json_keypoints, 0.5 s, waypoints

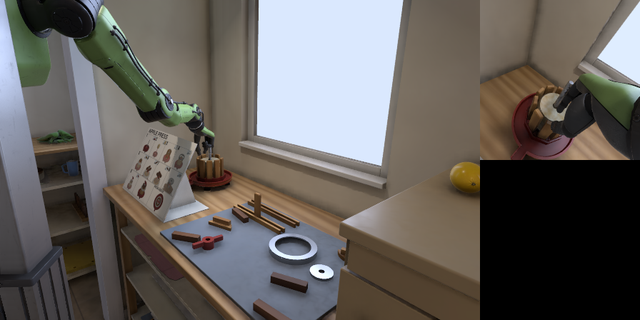R 684 -367 168, 13 12 -98, 77 -64 3, 9, tips 15 30 124, 15 64 125, 6 44 74, -10 40 66. Camera -664 -492 529, 96 -3 -28, -3 -100 0
{"arm": {"points": [668.1, -381.1, 286.4, 673.2, -358.1, 167.9, 695.3, -376.2, 168.8], "thumb": [14.8, 30.2, 124.2], "index": [15.4, 63.9, 125.4], "middle": [6.4, 43.6, 74.2], "ring": [-10.0, 40.4, 65.7]}}

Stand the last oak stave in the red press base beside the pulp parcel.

{"arm": {"points": [692.4, -335.7, 286.7, 696.2, -312.3, 168.2, 719.0, -328.6, 169.0], "thumb": [14.8, 30.9, 124.3], "index": [15.3, 63.7, 125.4], "middle": [6.4, 44.0, 74.1], "ring": [-9.9, 40.4, 65.8]}}
